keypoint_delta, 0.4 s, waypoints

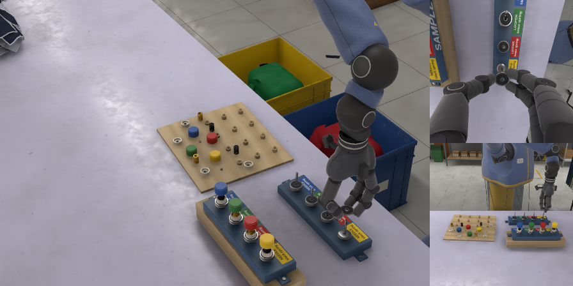R 241 1104 1142, 0 100 0, 87 0 49, 19, tips 0 -22 176, 15 19 178, -15 20 178. Base. Camera 2124, -3 62 78, 100 4 0

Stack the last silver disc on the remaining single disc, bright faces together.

R500514501513500505487500491t500507498i500493498m500494498 B500500500
